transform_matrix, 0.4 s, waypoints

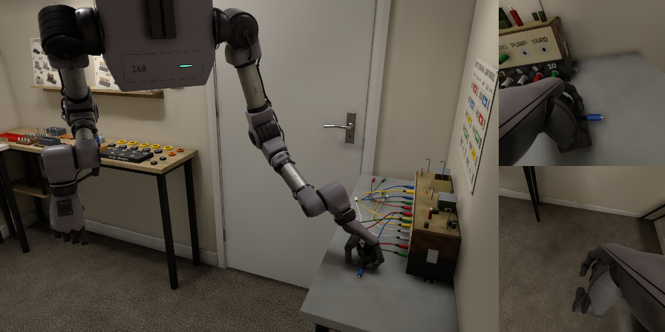R 89 -279 137, -48 -4 -87, 87 1 -48, 10, tips 15 29 108, 22 64 110, 5 43 74, -11 40 66, -27 38 59. L 399 437 8, 29 -29 -91, -53 -84 10, 10, tips 16 -28 109, 22 -64 109, 5 -44 74, -11 -40 66, -27 -37 59. Base. Camera 1051 -176 646, -86 36 -35, 40 92 -3
right matrix: -0.028 0.875 -0.484 0.089 0.999 0.012 -0.037 -0.279 -0.027 -0.485 -0.874 0.137; gripper: 0.010; thumb: 0.015 0.029 0.108; index: 0.022 0.064 0.110; middle: 0.005 0.043 0.074; ring: -0.011 0.040 0.066; little: -0.027 0.038 0.059
left matrix: 0.798 -0.531 0.285 0.399 -0.455 -0.841 -0.293 0.437 0.396 0.104 -0.913 0.008; gripper: 0.010; thumb: 0.016 -0.028 0.109; index: 0.022 -0.064 0.109; middle: 0.005 -0.044 0.074; ring: -0.011 -0.040 0.066; little: -0.027 -0.037 0.059
base: 0.000 0.000 0.000

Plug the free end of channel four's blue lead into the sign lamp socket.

right matrix: -0.028 0.874 -0.484 0.089 0.999 0.012 -0.037 -0.279 -0.026 -0.485 -0.874 0.137; gripper: 0.011; index: 0.022 0.065 0.110
left matrix: 0.784 -0.557 0.274 0.400 -0.480 -0.824 -0.302 0.435 0.394 0.105 -0.913 -0.005; gripper: 0.011
